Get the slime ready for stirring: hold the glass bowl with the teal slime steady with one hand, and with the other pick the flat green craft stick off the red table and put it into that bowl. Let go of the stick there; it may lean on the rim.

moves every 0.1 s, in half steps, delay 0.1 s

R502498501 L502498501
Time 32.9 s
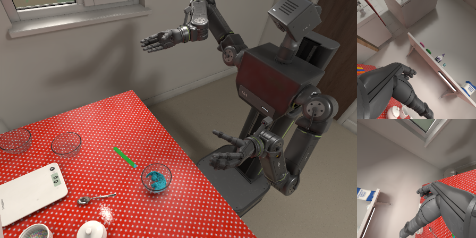C546 R481592433447490416422544544081t513490603i518589604m503590605r489590602l476588586e532586531 L530613337403483518516515598081t513510603i518411604m503411605r489410602l476412586e616689355

Rm500499500
Ri498500500m500484499r500491501l500498501
Ri496500500m500463488r500464495l502480506
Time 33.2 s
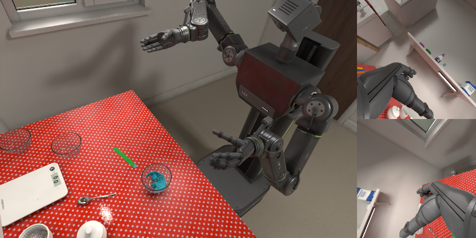C546 R481592433447490416422544544081t513490603i518589604m503589605r489590602l476588586e532586531 L530613337403483518516515598081t513510603i518411604m503411605r489410602l476412586e616689355

Ri496500500m501452468r502446473l505455497 L504500499
Ri497500500m502464463r502456456l506448473
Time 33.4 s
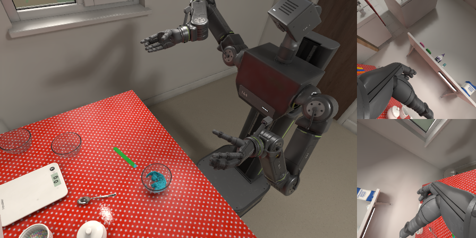C546 R481592433447490416422544544074t513490603i515589604m503563600r489567602l477576590e532586531 L530613337403483518516515598081t513510603i518411604m503411605r489410602l476412586e616689355

Rm502483472l504466460
Rm501496488
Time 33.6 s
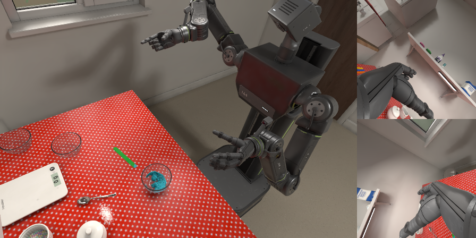C546 R481592433447490416422544544061t513490603i513589604m505538573r491534569l481536574e532586531 L530613337403483518516515598081t513510603i518411604m503411605r489410602l476412586e616689355

Rm500499494l500500487
Rm500500496r500500498l501500498
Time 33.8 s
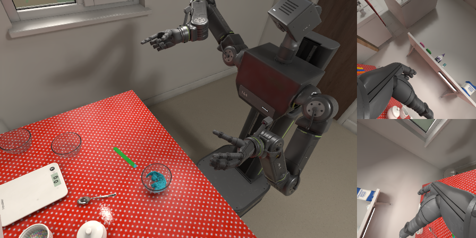C546 R481592433447490416422544544061t513489603i513589604m505537566r491533560l482532553e532586531 L530613337403483518516515598081t513510603i518411604m503411605r489410602l476412586e616689355

R504498499r500500498l500500498e492508500
Re484520500
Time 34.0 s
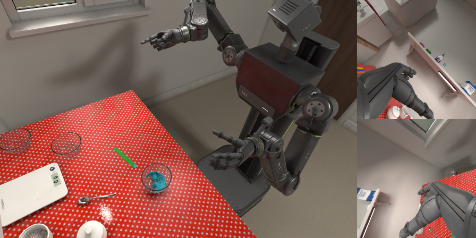C546 R481592433447490416422544544061t513489603i513589604m505537563r491533559l482532552e532586531 L530613337403483518516515598081t513510603i518411604m503411605r489410602l476412586e616689355

Rt500501500i500499500r500500497e475532500 Lt500499500i500501500m500501500r500501500l500501500
R497500505t500506501i500494501 L500500500t500494501i500506501m500507500r500507500l500505503
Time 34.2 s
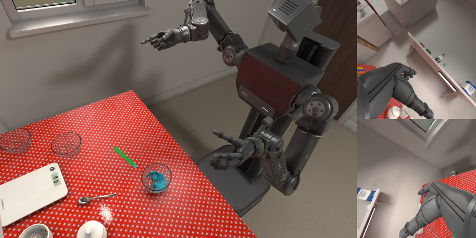C546 R481591433447490416422544544061t513489603i513589604m505537563r491533558l482533551e531587531 L530613337403483518516515598081t513510603i518411604m503411605r489410602l476412586e616689355

R489502510502502501500t500510499i500489497 L498504501501500498500t500489501i500512501m500512500r500512500l500508504
R474504520506502502500t500512494i500485489e499522512 L496510501502500494500t500485501i500514501m500512500r500512500
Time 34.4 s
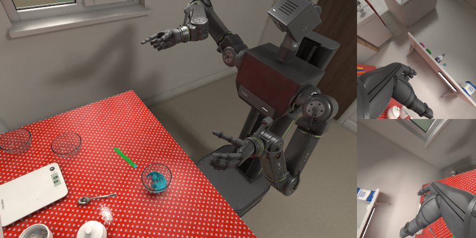C546 R480592433447490416422544545055t513493604i513585605m505537563r491533556l482533550e529590531 L530613337403483518516515598079t513507604i518415605m503414605r489414602l476415587e616689355

R457508530510504503500t500513488i500487487 L492516500501500490500t500487500i500512500m500512500r500512500l501507503
R437516544516504502500t500511488i500490490 L487524501502500486500t500498500i500501500m500501500r500506500l501506502
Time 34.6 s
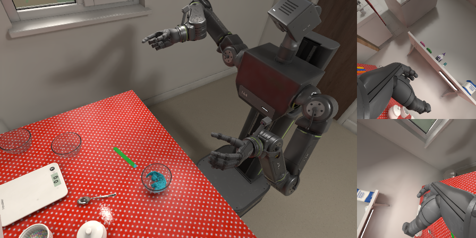C546 R478592435446492416422543546041t513502601i513573598m505537563r491533556l482533550e529592532 L529614337403485518516514598061t513498605i518425606m503423605r490422602l476420590e616689355

R420530552520504503500t500510492i500497496 L481532501503502482500t500488500i500506500m500505500r500506500l500508502
R409548555524502502500t500504496i500497499e475614516 L479538501504502478500t500497500i500503500r500502500
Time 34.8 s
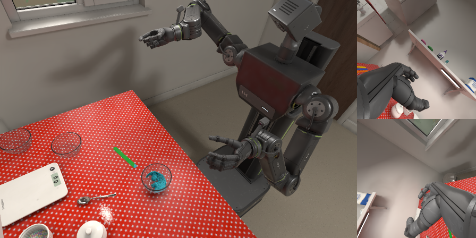C546 R472594439445496417422540549031t513509593i513568592m505537563r491533556l482533550e528597534 L528617337402489518517513598057t513495605i518426606m503425605r490427602l477424591e616688355

R402566551531498502500t500503499i500497500e459664498 L477542500504502476500t500491500m500503500r500503500
R406588537535494501500i500499500 L475546500504500476500t500502500i500500499r500501500l500500499
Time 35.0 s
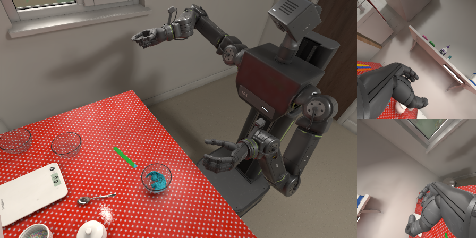C546 R463598444445501417422535552027t513512591i513567592m505537563r491533556l482533550e527606536 L526621337402495519518511598047t513489605i518430606m503428605r490429602l477428592e616688354

R409606524539490500500t500505499i500496499m500500499r500501499l501500499 L473548499504500476500m500502500r500501500l500500499
R420620506543486501500t500501500i500499500m500500499r500501500e488570484 L473550499503502474500
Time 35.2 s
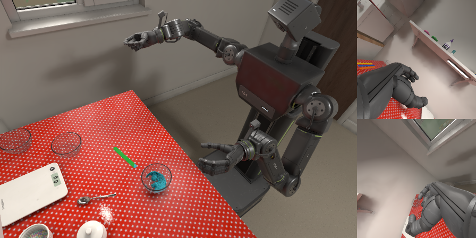C546 R454607447447511416421529553026t513513591i513565592m505537563r491533556l482533550e522622535 L523625337402502519519508598047t513489605i518430605m503428605r490430602l477429592e616688353

R433622489545480503500t500502499i500496499r500500499e488550482 L475550500503502474500
R448622470544476505500t500499500i500501500m500500501r500500501e481560470 L475552500505502474500i500500501l500500501
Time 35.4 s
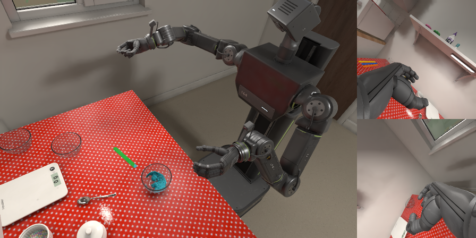C546 R447618447451522415418522553023t513515590i513564591m505537562r491534555l482533550e521629533 L520630337402510520520506598048t513491605i518430605m503430605r490430602l477429591e615687353

R458620454546472508500m500500501l500500501 L473552499505502474500
R470618439545468510500 L473554501505502474500
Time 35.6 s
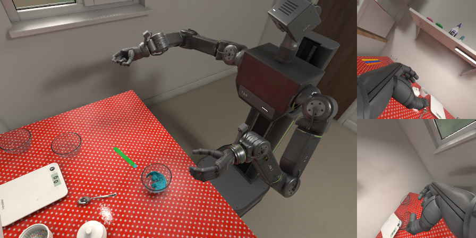C546 R442629444458533415414514549023t513515590i514563591m505537562r492534555l482533549e520634531 L518635337404517520521503598048t513491605i518430605m503430605r490430602l477428592e614687352

R479612429547466510500 L475554500502502476500i500501500e490492491
R490606421546464512500 L475554500504500476500e489492493
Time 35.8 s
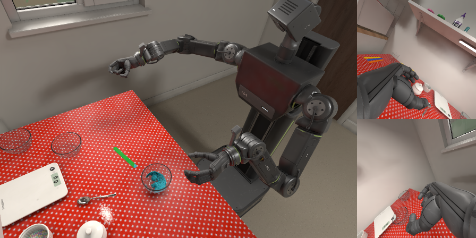C546 R440640439465543417409505541024t513514590i513564591m505537563r492534556l482533550e517640527 L515640337405525521522500598048t513491605i518430606m503430605r490430602l477428592e613686352

R497600417545464516500 L476554498504500476500
R504592414544462520500 L475554500504502476500
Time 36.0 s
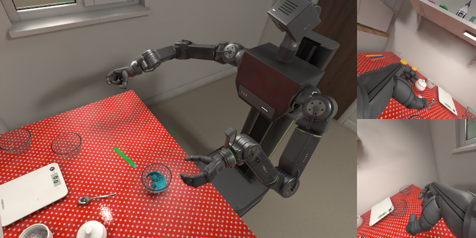C546 R439650432472554420405497531024t513514590i513565591m505537563r492534556l482533550e515645522 L513645337407531521521497598048t513491605i518431605m503430605r490430602l477429592e613686351

R510588412544460520500 L475556500502502476500
R515580411546458522500 L475556502504502476500
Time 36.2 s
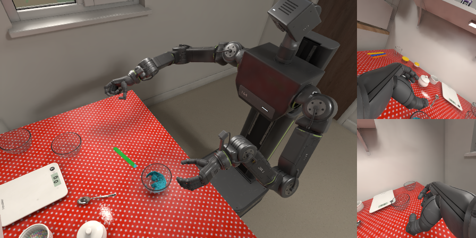C546 R439659424478563425402488518024t513514590i513565591m505537563r492534556l482533550e513649516 L510651337410537522522495597048t513491605i518431605m503430605r490430602l477429592e611685351

R519574412545458524500 L475556500504500476500
R520566414544458528500 L475556500504500478500
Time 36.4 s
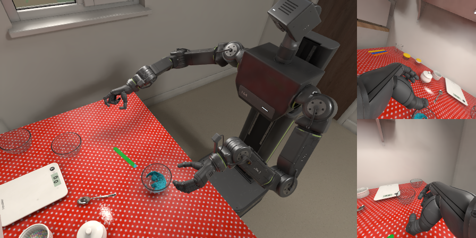C546 R440666416483572432402480503024t513514590i513565591m505537563r492534556l482533550e510652511 L508656337413544523522492597048t513491605i518431605m503430605r490430602l477429592e610685352

R522560417542458529500 L477556500502502478500
R522554423540460529500 L479554501504502478500
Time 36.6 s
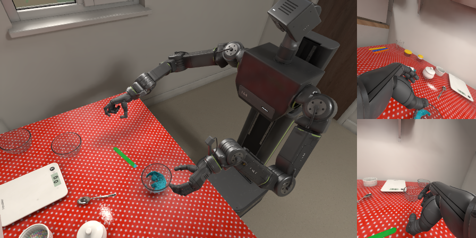C546 R442673409485579440405472487024t513514590i513565591m505537563r492534556l482533550e509654505 L506661337416549523521489597048t513491605i518431605m503430605r490430602l477429592e608684352

R522548429538462530500 L479552501503502480500
R520540437536466530500 L482546499503500482500e482492497
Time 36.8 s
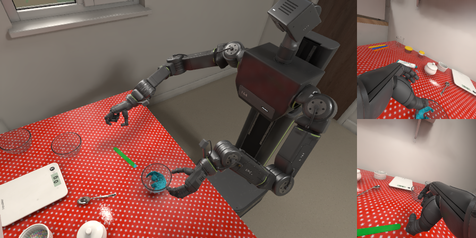C546 R443678402484584449410466472024t513514590i513565591m505537563r492534556l482533550e507655500 L504667337420555525521487597048t513491605i518431605m503430605r490430602l477429592e607684352

R518530445532468527500 L484542498502500484500
R515522456527474524500 L488536499502500486500
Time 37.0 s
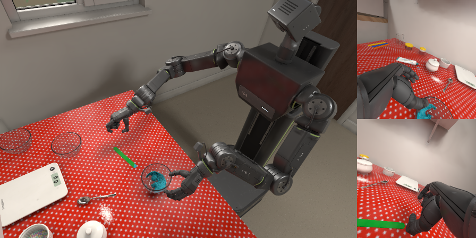C546 R445682397481588456417462459024t513514590i513565591m505537563r492534556l482533550e506655495 L502671337423559525520485597048t513491605i518431605m503430605r490430602l477429592e605683353

R513518466522478520500 L490530499501500488500
R510512476515484514500 L491520502
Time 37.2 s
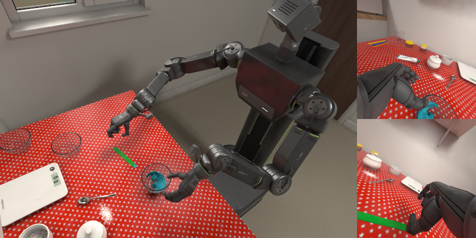C546 R446684393479590462423460449024t513514590i513565591m505537563r492534556l482533550e505655491 L501674337426562526520484597048t513491605i518431605m503430605r490430602l477429592e604683352

R506506483510490509500 L496512501501500496500
R504502491505494505500 L498506499501500498500
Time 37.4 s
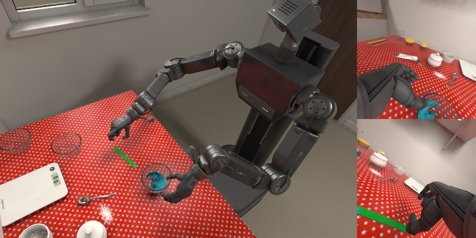C546 R446685391476591465428460444024t513514590i513565591m505537563r492534556l482533550e504655489 L500676337427563526519483597048t513491605i518431605m503430605r490430602l477429592e603682353

R503502497503498503500 L502504501501500498500
R502500499
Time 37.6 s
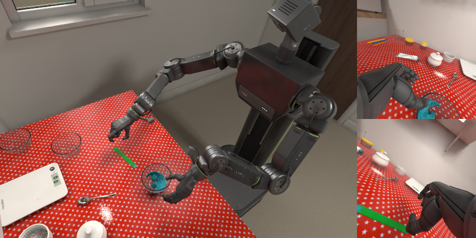C546 R447685390476591466429459442024t513514590i513565591m505537563r492534556l482533550e504655488 L499677337428564526519483597048t513491605i518431605m503430605r490430602l477429592e603682353

L502500501
hold
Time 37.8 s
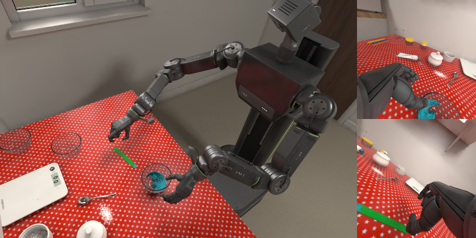C546 R447686390475591467429460442024t513514590i513565591m505537563r492534556l482533550e504655488 L499677337428564526519483597048t513491605i518431605m503430605r490430602l477429592e603682353

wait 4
R504496501 L504496501
hold
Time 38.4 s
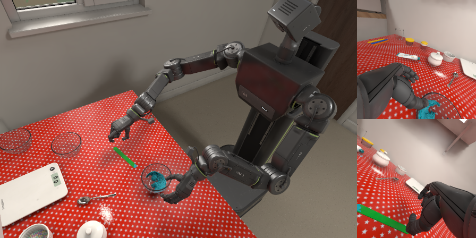C546 R447686390475591467429460442024t513514590i513565591m505537563r492534556l482533550e504655488 L499677337428564526519483597048t513491605i518431605m503430605r490430602l477429592e602682353

R504496501
L504498499
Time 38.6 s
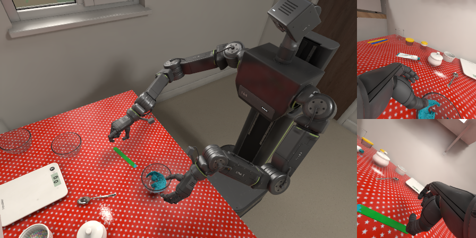C546 R447685390475591467429460442024t513514590i513565591m505537563r492534556l482533550e504655488 L499677337428564526519483597048t513491605i518431605m503430605r490430602l477429592e602682353

hold
hold
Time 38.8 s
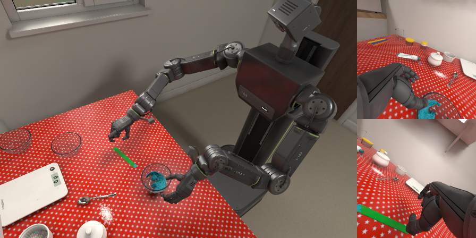C546 R447685391475591467429460442024t513514590i513565591m505537563r492534556l482533550e504655488 L500677337428564526519483597048t513491605i518431605m503430605r490430602l477429592e602682353

R502502499503500495500 L493500502e494492492
R503508497510500486500 L483500504e487484488
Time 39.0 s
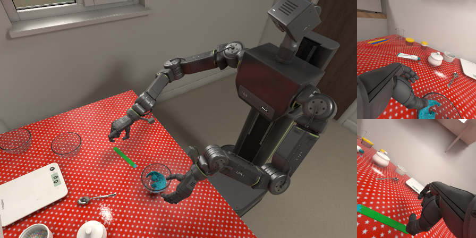C546 R447685390476591467429460442024t513514590i513565591m505537563r492534556l482533550e504655488 L500677337428564526519483597048t513491605i518431605m503430605r490430602l477429592e603682353

R502518492516500477500 L469502507e479478484
R502524492520500470500 L463506507e473478491
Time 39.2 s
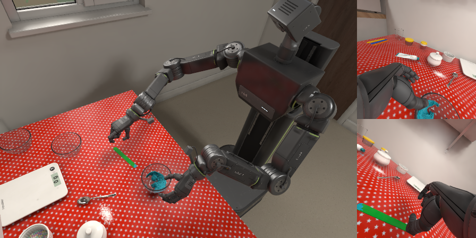C546 R447686390480593470427465441024t513514590i513565591m505537563r492534556l482533550e503654487 L498677337428564526519483597048t513491605i518431605m503430605r490430602l477429592e602681352

R501530490523500469500 L461512508500502500500e473478491
R503532490523498469500 L463520509e478480490
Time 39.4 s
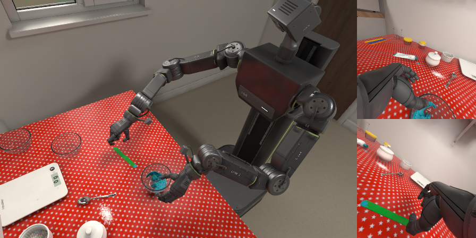C546 R447689390489596475425476439024t513514590i513565591m505537563r492534556l482533550e502652484 L494678338428564526519483597048t513491605i518431605m503430605r490430602l477429592e600679351

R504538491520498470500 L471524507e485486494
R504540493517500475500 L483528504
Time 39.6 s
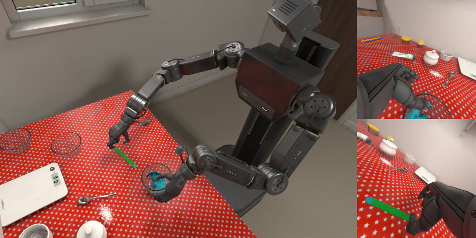C546 R447693389499598482423488437024t513514590i513565591m505537563r492534556l482533550e501651480 L490680339428565526520483596048t513491605i518431605m503430605r490430602l477429592e598678350

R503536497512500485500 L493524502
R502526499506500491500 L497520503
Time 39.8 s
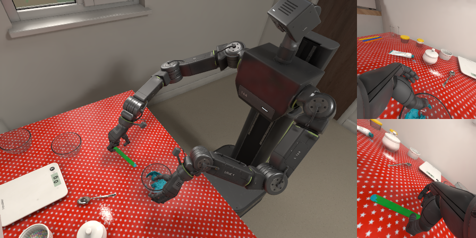C546 R448697388506599487423497437024t513514590i513565591m505537563r492534556l482533550e501650475 L489683339428564526520483596048t513491605i518431605m503430605r490430602l477429592e597677350

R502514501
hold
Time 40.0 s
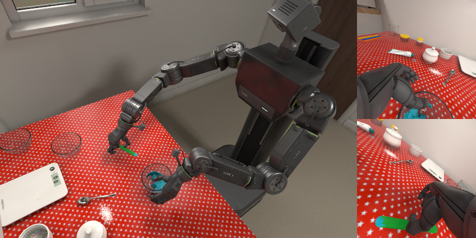C546 R448699388509599489423500437024t513514590i513565591m505537563r492534556l482533550e501650473 L488684339428564527520483596048t513491605i518431605m503430605r490430602l477429592e597677350

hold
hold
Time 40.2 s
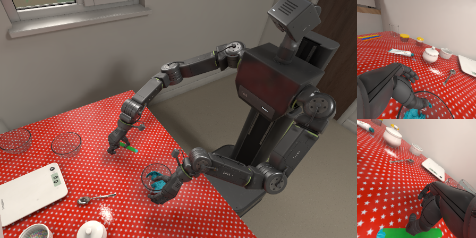C546 R448699388509599489423500437024t513514590i513565591m505537563r492534556l482533550e501651473 L488685340428564526520483596048t513491605i518431605m503430605r490430602l477429592e597678351

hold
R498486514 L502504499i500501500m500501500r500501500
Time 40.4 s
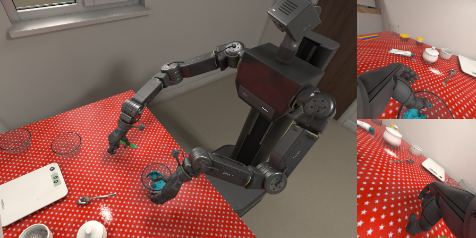C546 R448699388509599489423500437024t513514590i513565591m505537563r492534556l482533550e501651473 L488685339428564526520483596048t513491605i518431605m503430605r490430602l477429592e597678351

R492476531 L502510501t500496500i500505500m500505500r500505500l500504500
R482470553 L502518501e504502499
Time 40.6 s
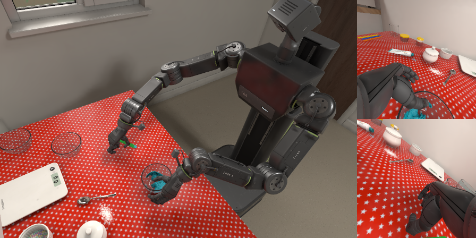C546 R447699390509599489423500437024t513514590i513565591m505537563r492534556l482533550e501651473 L488685339428564526520483596047t513491605i518431605m503431605r490430602l477429592e597678351

R476476568 L501524502i500505500m500505500r500505500e506500493
R475492574500498500500 L502526501t500496500i500505500m500505500r500505500l500503500e506498491
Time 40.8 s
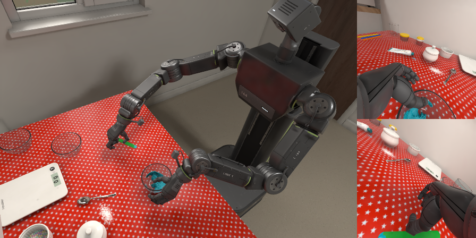C546 R446696394509599489423500437024t513514590i513565591m505537563r492534556l482533550e501649477 L488687340428564526520483596041t513488605i518435606m503434605r490434602l477432592e597678351

R477512573 L502524501499498502500t500496500i500505500m500505500r500505500l500503500e506496491
R483520556 L502518501t500496500i500506500m500505500r500505500l500503500
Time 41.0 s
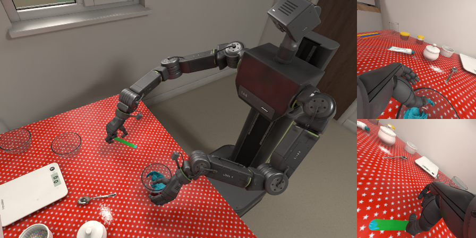C546 R443696401508599489423499436024t513514590i513565591m505537563r492534556l482533550e500649482 L488689340428564526520483596036t513486605i518438606m503437605r490437602l477434592e598678350

R489520536 L502512501t500495500i500506500m500505500r500505500l500503500
R495512519 L504508499t500495500i500506500m500505500r500505500l500503500
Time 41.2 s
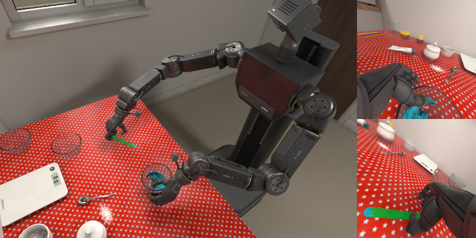C546 R441698406509599489423499436024t513514590i513565591m505537563r492534556l482533550e501649485 L488691340427564526519483597031t513484605i518441606m504440605r490440602l477435592e598678349

R497508510502500501500 Lt500494500i500506500m500505500r500505500l500504500
Lt500495500i500506500m500505500r500505500l500504500
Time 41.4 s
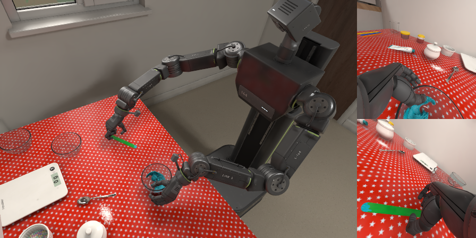C546 R441699408509599489423500436024t513514590i513565591m505537563r492534556l482533550e501649486 L488692340428564526519483597024t513481605i518445606m504443605r490443602l477437592e599678350

Lt500494500i500506500m500505500r500505500l500504500
Lt500494500i500506500m500505500r500505500l500505500
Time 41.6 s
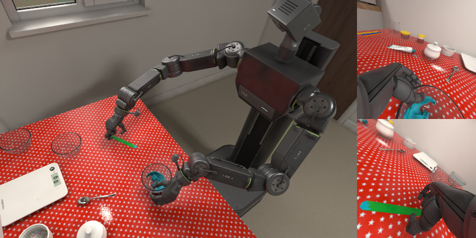C546 R440699408509599490423500436024t513514590i513565591m505537563r492534556l482533550e501649486 L488692340428564526519483597018t513478605i518448606m504446605r490446602l477440592e599678350

Lt500494500i500506500m500505500r500505500l500505500
Lt500494500i500507500m500506500r500505500l500506500
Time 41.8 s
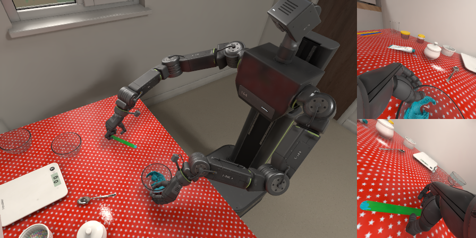C546 R440699408509599490423500436024t513514590i513565591m505537563r492534556l482533550e501649486 L488692340428564526519483597011t513474605i518452606m504449606r490449602l477443592e599678350

Lt500494500m500506500r500505500l500506500
R504500501 Lt500494499i500504499m500506499r500505500l500506500
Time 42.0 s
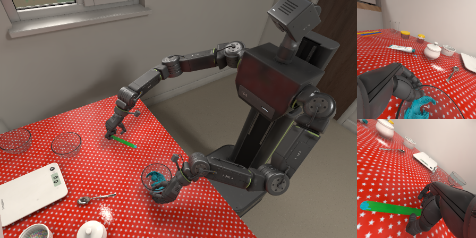C546 R440699408509599490423500436024t513514590i513565591m505537563r492534556l482533550e501649486 L488692340428564526519483597004t513471605i518455606m504453606r490452602l477446592e599678350

R504504501 Lt500494499i500502499r500505500l500506500
R504506501 Lt500495498i500504498m500501499r500508500l500509500
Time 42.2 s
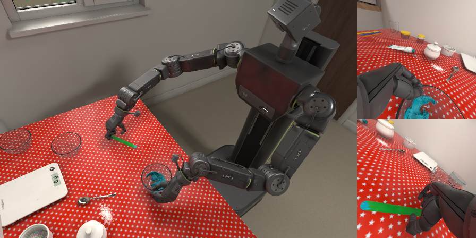C546 R441700408509599490423500436024t513514590i513565591m505537563r492534556l482533550e501649486 L488692340428564526519483597000t513469605i518456606m503456605r490455602l476450592e599678350

R504508501 Lt501490497i499507498m500501499l501509500
R504506501 L502498501t501486494i499510496m500503498
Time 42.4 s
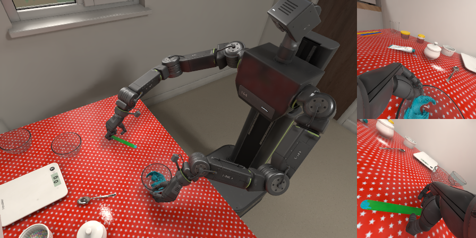C546 R441700408509599490423500436024t513514590i513565591m505537563r492534556l482533550e501649486 L488692340428564526519483597000t513468605i518456606m503456605r489459603l476455592e599678350

R504508501 Lr501503498
R504506501 Lt501486495r501503498
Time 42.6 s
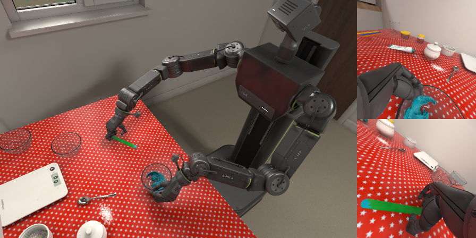C546 R441701408509599490423500436024t513514590i513565591m505537563r492534556l482533550e501650486 L488692340428564526519483597000t513468604i518457606m503456605r489460603l477459592e599678350

R504508501
R504506501498500499500 L502498501r500502499
